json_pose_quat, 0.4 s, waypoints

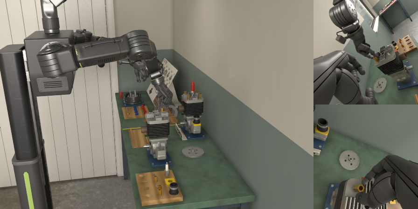R 515 34 248, -24 13 -96, 84 -46 -27, 11, tips 11 22 104, 13 54 106, 6 38 53, -9 35 48, -18 35 43. L 447 228 314, 12 -29 -95, -35 88 -31, 18, tips 14 -18 90, 14 -60 91, 5 -36 62, -8 -34 55, -18 -32 50. Base. Camera 230 -1392 776, 17 93 -34, 98 -18 -2
{"right": {"position": [0.515, 0.034, 0.248], "rotation": [0.119, -0.852, -0.504, 0.070], "gripper": 0.011, "thumb": [0.011, 0.022, 0.104], "index": [0.013, 0.054, 0.106], "middle": [0.006, 0.038, 0.053], "ring": [-0.009, 0.035, 0.048], "little": [-0.018, 0.035, 0.043]}, "left": {"position": [0.447, 0.228, 0.314], "rotation": [0.031, -0.186, 0.970, -0.154], "gripper": 0.018, "thumb": [0.014, -0.018, 0.090], "index": [0.014, -0.060, 0.091], "middle": [0.005, -0.036, 0.062], "ring": [-0.008, -0.034, 0.055], "little": [-0.018, -0.032, 0.050]}, "base": [0.000, 0.000, 0.000]}

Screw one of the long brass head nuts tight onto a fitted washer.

{"right": {"position": [0.516, 0.036, 0.247], "rotation": [0.076, -0.480, -0.865, 0.127], "thumb": [0.012, 0.022, 0.105], "index": [0.012, 0.056, 0.105], "middle": [0.006, 0.037, 0.059], "ring": [-0.009, 0.034, 0.052], "little": [-0.018, 0.033, 0.047]}, "left": {"position": [0.447, 0.228, 0.313], "rotation": [0.031, -0.186, 0.970, -0.153], "middle": [0.005, -0.037, 0.062], "little": [-0.017, -0.033, 0.050]}}
